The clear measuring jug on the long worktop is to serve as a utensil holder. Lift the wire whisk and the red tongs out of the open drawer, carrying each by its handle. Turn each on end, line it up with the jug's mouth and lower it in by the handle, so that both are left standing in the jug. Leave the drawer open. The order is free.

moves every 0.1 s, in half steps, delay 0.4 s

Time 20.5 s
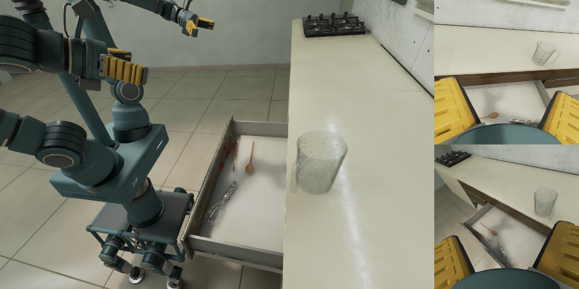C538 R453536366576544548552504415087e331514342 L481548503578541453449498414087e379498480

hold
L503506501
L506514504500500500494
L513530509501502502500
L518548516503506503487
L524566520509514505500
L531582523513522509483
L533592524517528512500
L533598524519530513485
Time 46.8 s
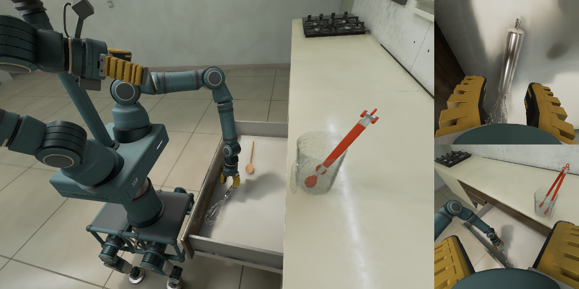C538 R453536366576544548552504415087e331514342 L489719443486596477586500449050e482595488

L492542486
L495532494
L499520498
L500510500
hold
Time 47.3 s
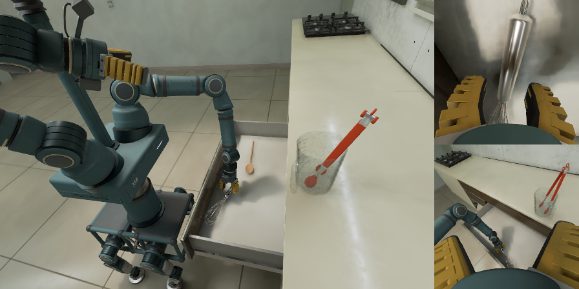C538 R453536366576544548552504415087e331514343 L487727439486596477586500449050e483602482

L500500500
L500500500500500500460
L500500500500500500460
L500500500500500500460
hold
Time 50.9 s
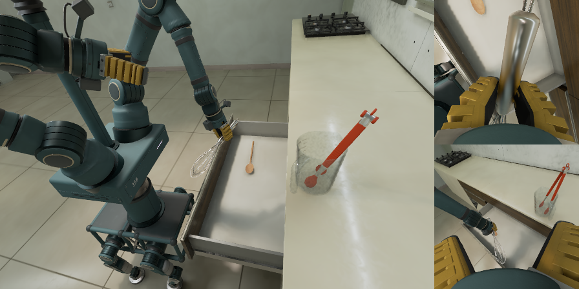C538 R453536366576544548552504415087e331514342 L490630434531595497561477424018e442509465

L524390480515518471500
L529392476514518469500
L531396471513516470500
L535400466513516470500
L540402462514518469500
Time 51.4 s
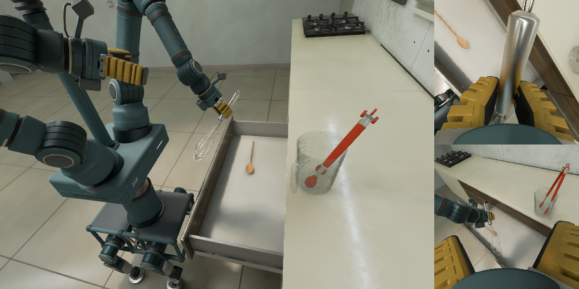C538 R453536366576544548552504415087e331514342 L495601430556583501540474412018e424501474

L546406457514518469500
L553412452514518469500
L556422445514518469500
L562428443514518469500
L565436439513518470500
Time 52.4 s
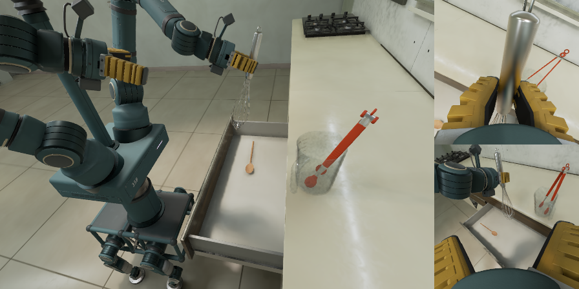C538 R453536366576544548552504415087e331514342 L518556408590544494500487401018e424500469

L511494491
hold
L500500500
hold
L502500499
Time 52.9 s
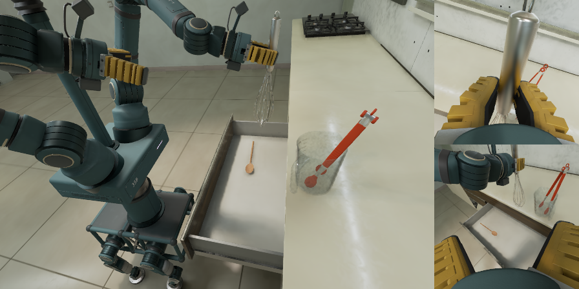C538 R453536366576544548552504415087e331514342 L529548398594531489490494401018e429502461

L508496494
L517492488
L532488474501500497500
L548482460
L562478443504504494500
L570476433505506491500
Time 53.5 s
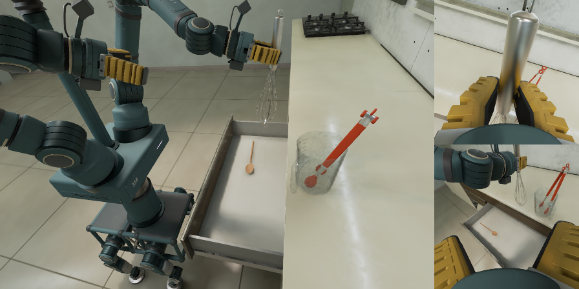C538 R453536366576544548552504415087e331514342 L530547396594531488490494401018e430503460

L569486431504506489500
L562498434504506489500
L552518445503504492500
L540536462502502495500
L525554482498502496500
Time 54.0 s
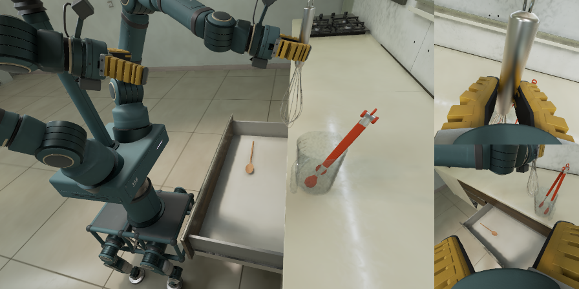C538 R453536366576544548552504415087e331514343 L547543381596526487487498401018e441511445

L509564496
L495568504496500495500
L488566508494500492500
L484568514491500489500
L482568519489500490500
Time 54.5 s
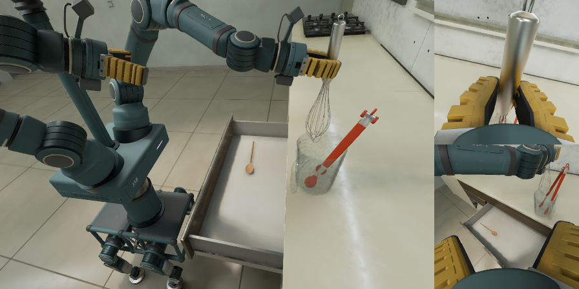C538 R453536366576544548552504415087e331514342 L556553373596522485485499401018e449519436

L482566517488500488500
L479564516487500486500
L483562515488500488500
L486554513490500492500
L490550511492500493500
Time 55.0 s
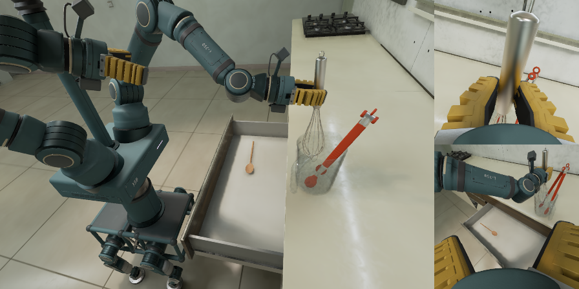C538 R453536366576544548552504415087e331514342 L552569376598513484484493401018e452521436

L492542510495500494500
L494536507496500495500
L497528503
L498524501499500498500
L498520501
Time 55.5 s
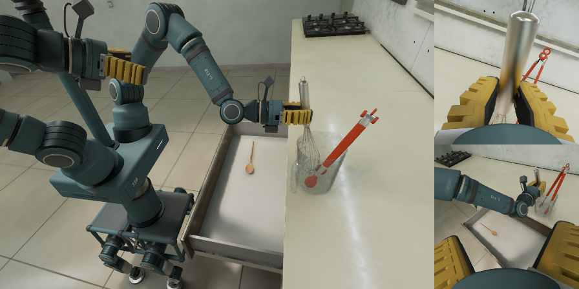C538 R453536366576544548552504415087e331514342 L548584380598502483483485403018e457527435

L498514501
L498510501
L500510500
hold
L502508499501500502500
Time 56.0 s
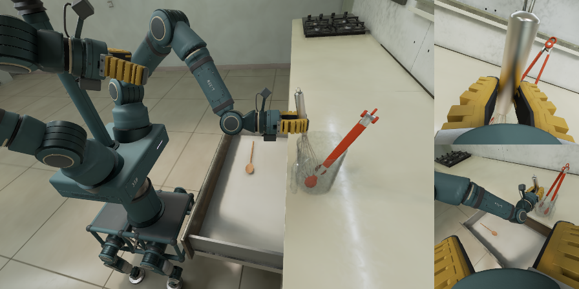C538 R453536366576544548552504415087e331514342 L548591380598500483483484403019e460531433

hold
hold
L502506499
L502504499501500502540
L502504499501500502540
L500504500501500502540
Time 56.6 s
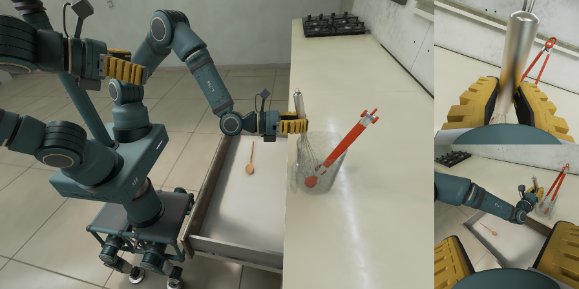C538 R452536366576544548552504415087e331514342 L547591381598499483483484403019e460531433

L499504498501500502540
L500502500500500500540
L500500500500500500519
hold
hold
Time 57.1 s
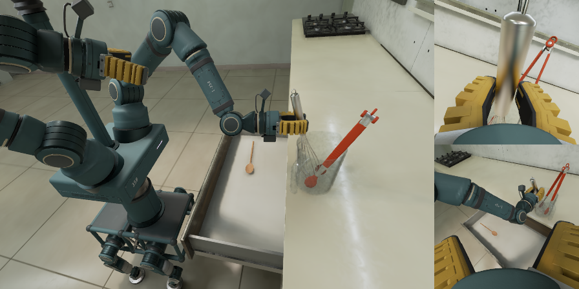C538 R453536366576544548552504415087e331514342 L548592381598499483483484403037e460531433

L499498498
L492498502
L482496504
L467492504
L451486507
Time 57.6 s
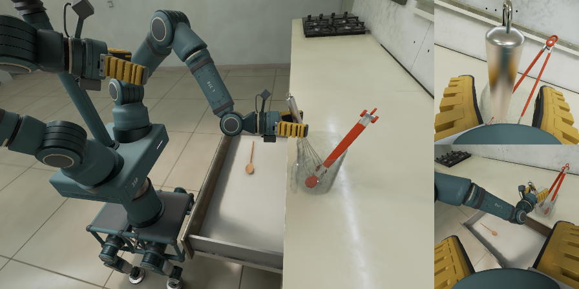C538 R453536366576544548552504415087e331514342 L548592381599500483483484403070e460531433

L434478510
L423470514
L416462514
L420458513
L434460510
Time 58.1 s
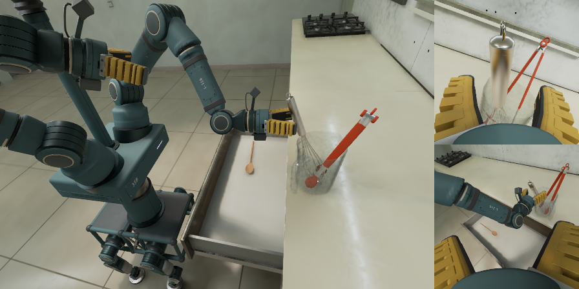C538 R453536366576544548552504415087e331514342 L539589382598500483483484403070e457527434

L451466507
L468474506
L482484504
L492492502
hold
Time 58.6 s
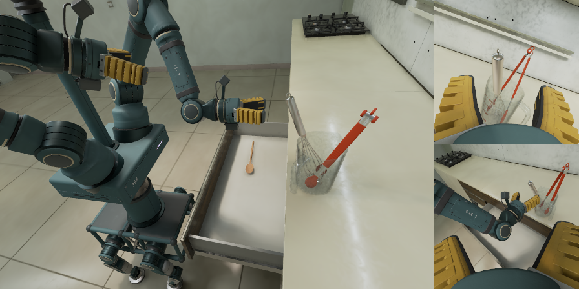C538 R453536366576544548552504415087e331514342 L518579386598500482483484403070e444514441

hold
hold
hold
hold
hold
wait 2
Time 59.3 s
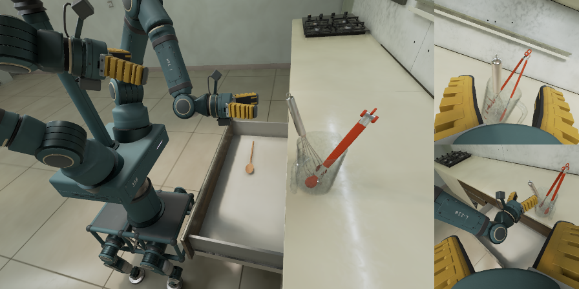C538 R453536366576544548552504415087e331514342 L516577386599500483483484403070e442512443

hold
hold
hold
hold
hold
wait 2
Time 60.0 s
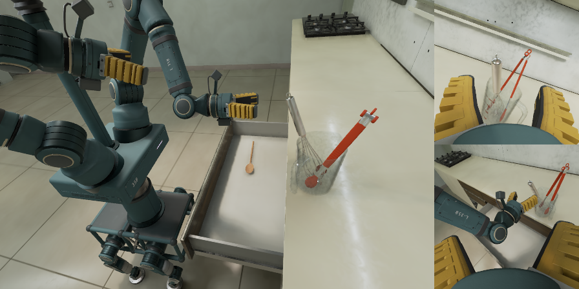C538 R453536366576544548552504415087e331514342 L516577386599500483483484403070e442512443

hold
hold
hold
hold
hold
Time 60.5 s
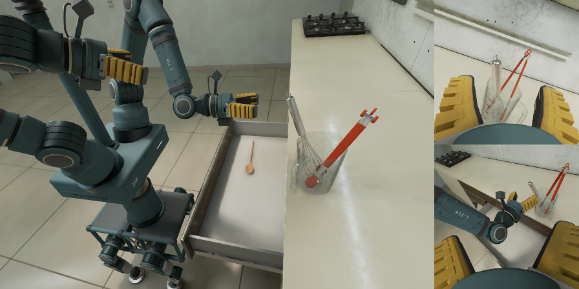C538 R453536366576544548552504415087e331514342 L516577386599500483483484403070e442512443

done
